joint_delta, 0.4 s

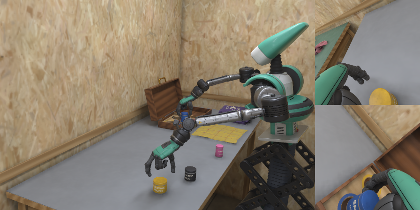R joints 97 29 -98 92 63 -54 46, 578 3 89, 0 0 -100, 89 46 0, 36, tips 15 20 124, 24 71 125, 6 72 126, -10 43 56, -22 42 51. L joints 89 122 -95 96 75 -44 33, 271 725 90, 0 -1 -100, -65 -76 1, 83, tips 15 2 125, 23 -96 125, 6 -96 125, -10 -40 66, -21 -40 60. Torso joints 225. Base. Camera -377 1721 690, 54 -80 -26, -82 -57 2

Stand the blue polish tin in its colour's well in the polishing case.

R499497499500496500504485t500514497i499494499m500492498r500500500l501499501 L500500500500500500500499t500500500i500500500m500500501r500501499l500500500 B500500500
